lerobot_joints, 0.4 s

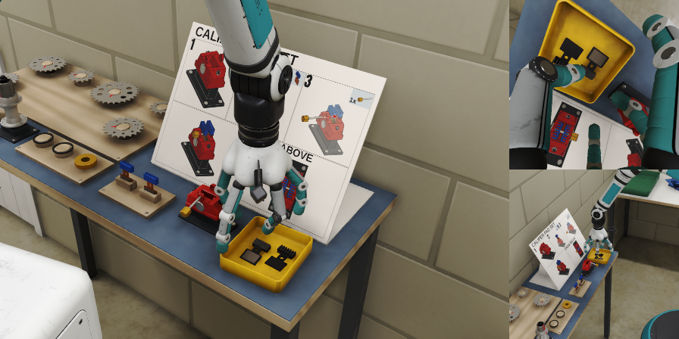R joints 6 57 92 0 31 -64, 619 -58 84, 0 0 -100, 54 84 0, 74, tips 0 -31 147, 82 -27 147, 18 25 147, -43 60 147, -71 -23 147. Torso joints 860. Base. Camera -46 -294 662, 77 28 -57, 36 -93 3
{"j1.pos": 6.0, "j2.pos": 57.5, "j3.pos": 91.7, "j4.pos": 0.1, "j5.pos": 30.6, "j6.pos": -63.5, "grip.pos": 47, "thumb_x.pos": 0.0, "thumb_y.pos": -30.6, "thumb_z.pos": 146.8, "index_x.pos": 82.1, "index_y.pos": -26.7, "index_z.pos": 147.0, "middle_x.pos": 17.9, "middle_y.pos": 25.2, "middle_z.pos": 146.7, "ring_x.pos": -43.0, "ring_y.pos": 59.5, "ring_z.pos": 147.0, "little_x.pos": -70.6, "little_y.pos": -22.8, "little_z.pos": 146.9, "t1.pos": 860.0, "forward.pos": 0.0, "left.pos": 0.0, "turn_left.pos": 0.0}

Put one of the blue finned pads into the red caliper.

{"j1.pos": -1.5, "j2.pos": 55.9, "j3.pos": 88.8, "j4.pos": 0.1, "j5.pos": 35.2, "j6.pos": -56.0, "grip.pos": 47, "thumb_x.pos": 0.0, "thumb_y.pos": -31.0, "thumb_z.pos": 147.0, "index_x.pos": 82.7, "index_y.pos": -26.8, "index_z.pos": 146.6, "middle_x.pos": 18.2, "middle_y.pos": 25.8, "middle_z.pos": 146.3, "ring_x.pos": -42.6, "ring_y.pos": 58.9, "ring_z.pos": 147.2, "little_x.pos": -70.8, "little_y.pos": -22.8, "little_z.pos": 146.9, "t1.pos": 860.0, "forward.pos": 0.0, "left.pos": 0.0, "turn_left.pos": 0.0}
